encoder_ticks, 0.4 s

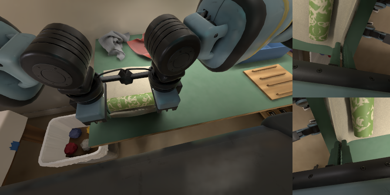R joints 135 30 -92 129 100 -87 9, 365 -88 79, 0 -1 -100, 100 -2 1, 5. L joints 127 28 -84 127 97 -94 8, 369 77 79, 0 0 -100, -100 1 0, 7. Torso joints 308. Base. Head -12 58. Camera 212 -14 394, 52 -11 -85, -21 -98 0
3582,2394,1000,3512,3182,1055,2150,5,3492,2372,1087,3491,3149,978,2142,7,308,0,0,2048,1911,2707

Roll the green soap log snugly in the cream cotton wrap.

3589,2395,1009,3450,3196,1036,2088,3,3510,2372,1090,3428,3162,969,2082,7,307,0,0,2048,1911,2706
